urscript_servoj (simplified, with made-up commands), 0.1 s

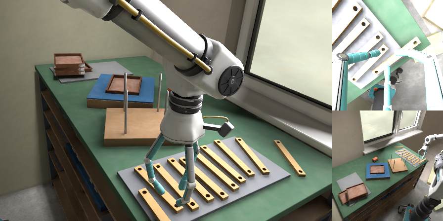R joints 52 126 -85 101 -70 57 -20, 172 -657 869, 0 0 -100, -99 16 0, 39, tips 0 -26 199, 22 13 200, -23 13 200. Torso joints 325. Base. Camera -258 -841 1290, 80 41 -44, 49 -87 8
servoj([0.9010, 2.1995, -1.4905, 1.7705, -1.2247, 0.9912, -0.3507])
rq_move(198)
set_thumb([0.000, -0.026, 0.199])
set_index([0.022, 0.013, 0.200])
set_middle([-0.023, 0.013, 0.200])
set_torso([0.325])
set_base([0.000, 0.000, 0.0000])

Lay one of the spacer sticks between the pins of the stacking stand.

servoj([0.8779, 2.2469, -1.5228, 1.8170, -1.2063, 0.9419, -0.1641])
rq_move(197)
set_index([0.023, 0.013, 0.200])
set_base([0.000, 0.000, -0.0007])
